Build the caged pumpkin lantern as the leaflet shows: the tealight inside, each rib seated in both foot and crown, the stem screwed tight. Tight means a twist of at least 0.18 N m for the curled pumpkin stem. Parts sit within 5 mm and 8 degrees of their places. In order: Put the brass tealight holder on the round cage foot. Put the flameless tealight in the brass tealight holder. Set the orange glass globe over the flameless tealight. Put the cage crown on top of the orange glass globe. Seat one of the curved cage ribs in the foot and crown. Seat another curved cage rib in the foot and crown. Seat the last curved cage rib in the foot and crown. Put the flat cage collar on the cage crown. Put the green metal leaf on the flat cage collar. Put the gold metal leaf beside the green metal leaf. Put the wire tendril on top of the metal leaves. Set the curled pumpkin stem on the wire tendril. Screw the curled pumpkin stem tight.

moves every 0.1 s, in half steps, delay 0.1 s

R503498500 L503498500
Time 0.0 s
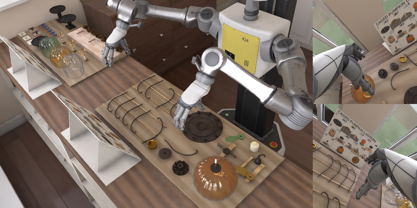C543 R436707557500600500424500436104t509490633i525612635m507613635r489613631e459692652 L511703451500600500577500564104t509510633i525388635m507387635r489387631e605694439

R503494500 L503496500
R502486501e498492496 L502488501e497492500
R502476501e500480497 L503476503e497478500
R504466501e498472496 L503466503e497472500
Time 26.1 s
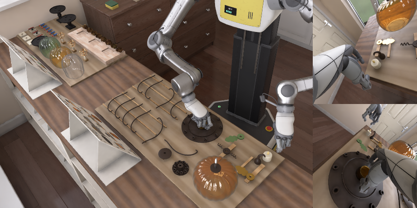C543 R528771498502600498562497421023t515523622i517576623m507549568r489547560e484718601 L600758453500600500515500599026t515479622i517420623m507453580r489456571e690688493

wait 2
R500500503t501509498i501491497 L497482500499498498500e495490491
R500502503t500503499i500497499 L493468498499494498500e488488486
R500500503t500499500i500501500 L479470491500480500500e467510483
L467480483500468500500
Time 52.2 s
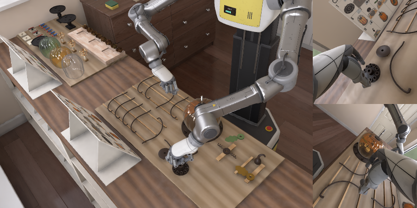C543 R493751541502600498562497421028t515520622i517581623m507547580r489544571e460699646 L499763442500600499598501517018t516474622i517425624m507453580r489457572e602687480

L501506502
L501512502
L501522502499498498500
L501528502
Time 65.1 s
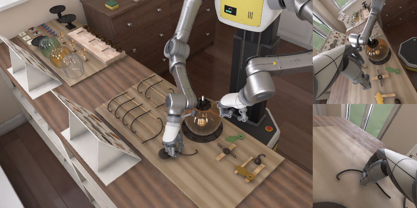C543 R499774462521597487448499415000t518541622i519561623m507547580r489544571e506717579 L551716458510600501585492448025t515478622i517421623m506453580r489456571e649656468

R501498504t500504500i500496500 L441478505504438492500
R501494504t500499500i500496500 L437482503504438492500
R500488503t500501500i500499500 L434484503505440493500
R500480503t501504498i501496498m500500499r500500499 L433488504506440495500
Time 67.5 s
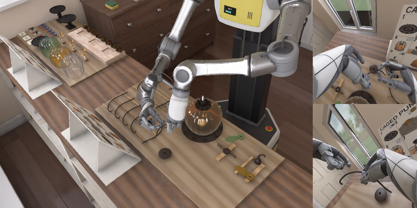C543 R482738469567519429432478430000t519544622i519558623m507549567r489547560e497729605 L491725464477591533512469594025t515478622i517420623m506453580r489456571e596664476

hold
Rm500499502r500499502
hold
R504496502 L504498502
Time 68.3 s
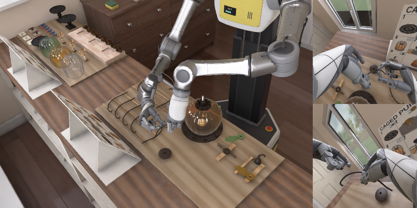C543 R482738469567519429432478430000t519544622i519558623m507548569r489546562e498730605 L491725464477592533512469594025t515478622i517420623m506453580r489456571e597664475

L500500503497496497500t501497500i500503500
L498504507498490494500t501493500i500506500
L496510514496486493500t502490500i501509500
L494514515495482488500t502489500i501511500
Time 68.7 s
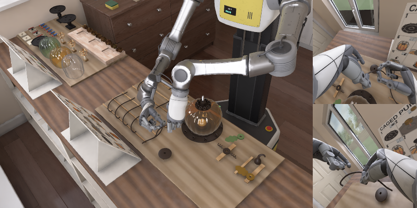C543 R482738469567519429432478430000t519544622i519558623m507548569r489546562e498730605 L491726465478592531506469595019t516474622i517424623m506453580r489456571e595664476

L493516514495482488500t500498500i500502500m500500499
L494516515495486491500t500501500i500500501m500499500
L496518514498492494500t500499500i500501500
L496520511
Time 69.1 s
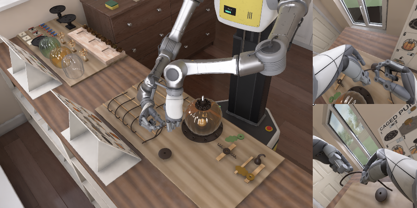C543 R482738469567519429432478430000t519544622i519558623m507548569r489546562e498730605 L489730467482595526493473596012t516469622i518429624m507453580r489456571e588665480

L498518507t501493499i501506498m500500498r500500498
L501512504t500499500i500502500m500501500r500501500
Lt500498500i500502500
Lt500495499i501505499m500500499r500500499
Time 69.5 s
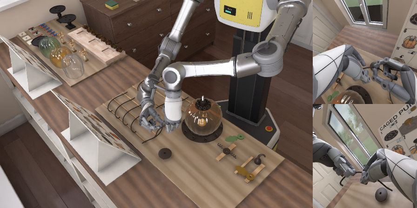C543 R482738469567519429432478430000t519544622i519558623m507548569r489546562e498730605 L489734468482595526492472596005t517465622i518433623m507453579r489457570e586667481

Lt500499500i500501500m500499501r500500501
L501498502t500501500
Lt500500501i500500501
Lt500497501i500504501
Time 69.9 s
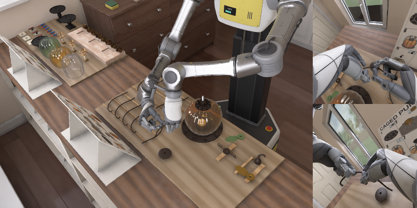C543 R482738469567519429432478430000t519544622i519558623m507548569r489546562e498730605 L489734468482595526492472596004t517464622i519434623m507453580r489457571e586668481

hold
Lt501495500i500505500
Lt501495500i501506500
Lt501495500i501506500
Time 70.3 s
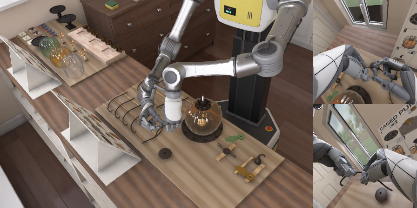C543 R482738469567519429432478430000t519544622i519558623m507548569r489546562e498730605 L489734468482595526492472596000t518459623i519438624m507453580r489457572e586668481

Lt500499500i500502499
Lt501495498i501505497m500500499r500499499
Lt501491496i502508494m500500496r500500497
Lt501489495i502511494
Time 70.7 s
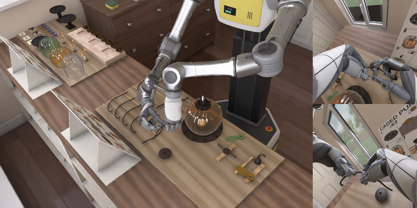C543 R482738469567519429432478430000t519544622i519558623m507548569r489546562e498730605 L489734468482595526492472596000t518458623i519440624m507453580r489457571e586668481

Lt501489495m500500497r500500497
Lm500500497r500503499
Lr500503499
Li502511495r500503499
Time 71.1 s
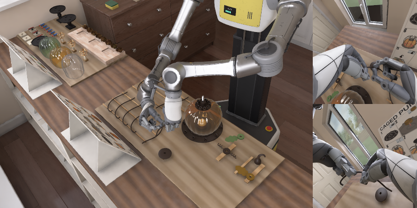C543 R482738469567519429432478430000t519544622i519558623m507548569r489546562e498730605 L489734468482595526492472596000t518457622i519441624m507452575r489458568e586668481

Lr500503499
Lr500502500
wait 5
R503498503501498502500t500503499i500499500
Rt500501500i500499500
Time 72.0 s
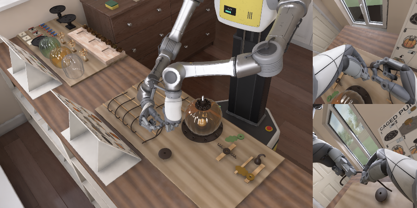C543 R482738469567519429432478430000t519544622i519558623m507548569r489546562e498730605 L489734468482595526492472596000t518457622i519441624m507453574r489462568e586668481

R501496502500500500500t500499500i500501500
hold
Rt500498500i500502500
R501496504t500498500i500502500
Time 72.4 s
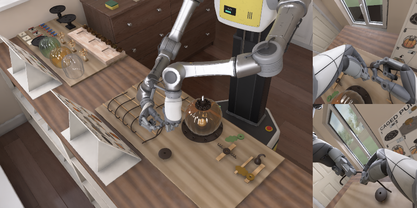C543 R482738469568519429432478430000t518543622i519559624m507548569r489546562e497729605 L489734468482595526492472596000t518457622i519441624m507453574r489462568e586668481

R493494514t499495500i499505500
R481492527t499492500i499508500m500499505r500498504 L504498502
R472486544505492506500m500499507r500499506 L514498491
R471482556512482514500t499495500m500499508r500499506 L525498477497498500500
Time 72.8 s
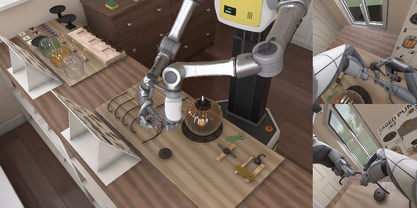C543 R480737472568519429432478430001t518538622i519564623m507547570r489545562e496730607 L489734468482595526492472596000t518457622i519441624m507453574r489462568e586668481

R479484559518470521500m500500506r500499505e428458529 L542494460496498498500e525490484
R492484559523460527500m500500502r500499504 L556490445496498495500
R501484557524454535500m500501502 L567484430494498492500
R505486553521452537500 L571482427494496490500
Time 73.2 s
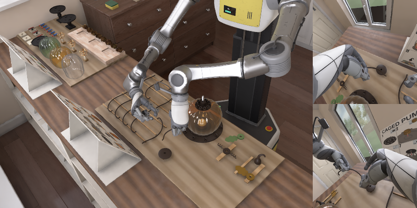C543 R475735485576538447451479415007t517534622i518568624m507546579r489543570e483723615 L497733460484596523491475596000t518457622i519441624m507453574r489462568e593666477

R509486550518452540500 L573478425494496490500e537480482
R509486550516452541500m500500501 L571476427492496491500e537474482
R510486552512452542500 L571476427491496489500
R513488552508452543500 L571476427491496489500
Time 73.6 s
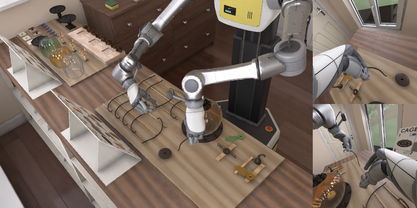C543 R476734497573565480488483402008t517533623i518568624m507547580r489543571e471711615 L512729443490598518486481597000t518457622i519441624m507453574r489462568e603661472

R513488552504452541500 L570474428491496489500
R515490552501454541500 L570476428491496489500
R517490554496454542500 L570478428492496488500e525482495
R515492555494452542500 L570476428492496488500e523484496
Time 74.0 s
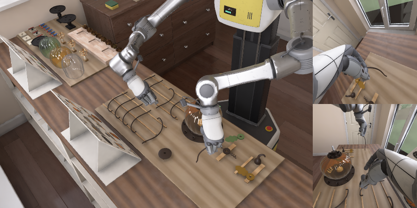C543 R478733509552586503526487404008t517533623i518568624m507547580r489543571e465703616 L528724427498599511482488598000t518457622i519441624m507453574r489462568e612657470

R514492556491452542500 L570474428491496489500e520486496
R515494558487454540500 L570476428491496489500e516486497
R515496555484456537500 L570476428492496491500
R514502551485460531500 L570478428491496489500
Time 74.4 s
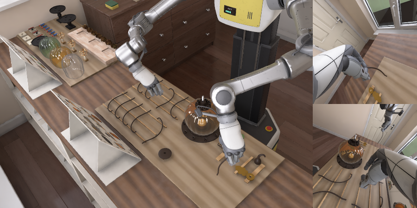C543 R479733521520598508560494420008t517533623i518568624m507547580r489543571e461698622 L543720410506600506479495598000t518457622i519441624m507453574r489462568e618653468

R511508538490470522500 L570480428491496489500
R505510525493480514500 L570480428491496489500
R503508513495490507500 L565482432491498489500
R502502506 L558486438492498491500e491502502
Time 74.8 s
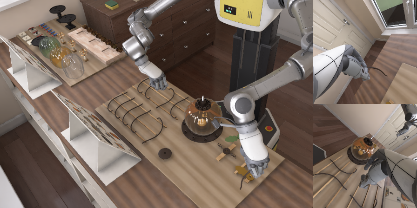C543 R481734529501600500577500436008t517533623i518568624m507547580r489543571e460698629 L559715394514599501476502597000t518457622i519441624m507453574r489462568e621652468

L542494457495498494500e487504503
L528498474496498495500e484508503
L514500488
hold
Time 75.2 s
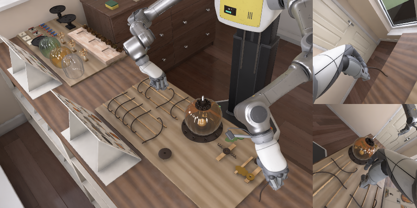C543 R481735529500600500578500437008t517533623i518568624m507547580r489543571e460698629 L569714383519598498475506597000t518457622i519441624m507453574r489462568e621652468

L501498504497500500500
hold
hold
hold
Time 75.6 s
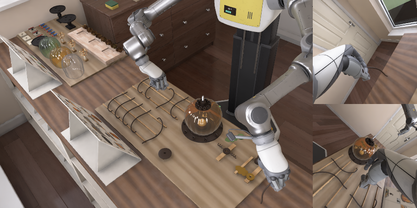C543 R481735529500600500578500437008t517533623i518568624m507547580r489543571e460698629 L569714382519598497475508596000t518457622i519441624m507453574r489462568e621652468

hold
R500500503 L500498506
hold
hold
R500498503
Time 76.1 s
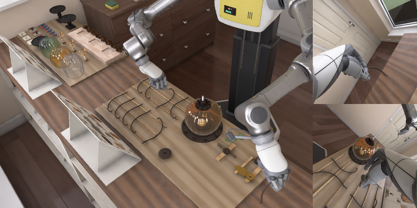C543 R481735529500600500578500437008t517533623i518568624m507547580r489543571e460698629 L569715382519598497475508596000t518457622i519441624m507453574r489462568e621652468

hold
hold
R503484500t500502499i500499499
R507466496500498500500t500505498i500496498m500500499r500500499
R527452485500490500500t500502500i500499500m499500500r500500501
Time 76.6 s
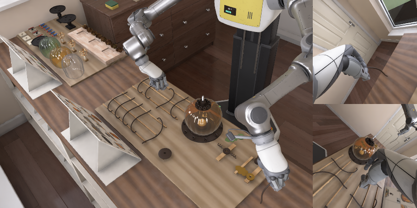C543 R481734529500600500577500437007t517534622i518568623m507547580r489543571e460698629 L569715382519598497475508596000t518457622i519441624m507453574r489462568e621652468

R548446473500484500500t500504499i500496499m500500499r500500499
R566452460500478500500t500498501i500501501m500500501r500500501
R578460453502472499500
R582466449500470500500
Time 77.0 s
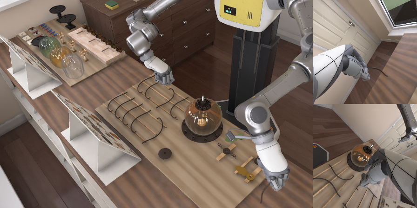C543 R490724523500600500584500446002t518537621i519565623m507547579r489543571e459694619 L569714382519598497475508596000t518457622i519441624m507453574r489462568e621652468

R585470449499470498500
R584470450499472498500
R582470452500472500500
R584472450500472500500
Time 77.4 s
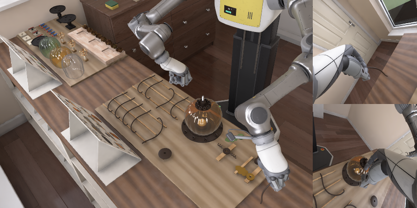C543 R508717512500600500594500466006t517535622i519567623m507547580r489543572e465690599 L569715382519598497475508596000t518457622i519441624m507453574r489462568e621652468

R582480452499472498500
R569498458499476498500
R552518469498480501500
R530528485497488500500
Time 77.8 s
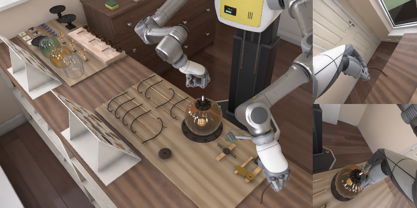C543 R525714501500600501599500486006t517535622i519567623m507547580r489543572e474686581 L569715382519598497475508596000t518457622i519441624m507453574r489462568e621652468

R512530498
R503518503
hold
R500498503500500500500
